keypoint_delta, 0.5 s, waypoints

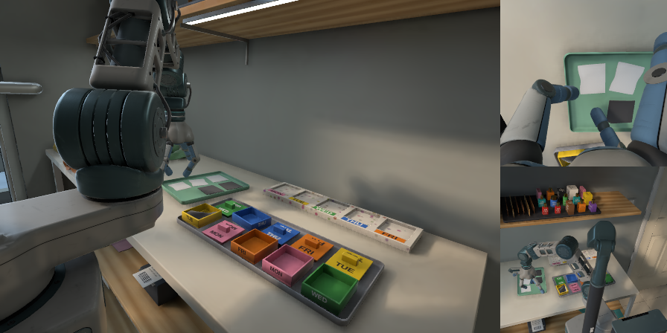R -219 258 784, 0 100 0, 99 0 -12, 34, tips 0 -23 156, 123 0 139, 0 30 156, -123 0 139. Base. Camera 1102, 1 28 96, 100 -5 0

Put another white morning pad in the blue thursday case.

R501541526482501502524500496t500486501i501500500m500507501r499500500 B500500500
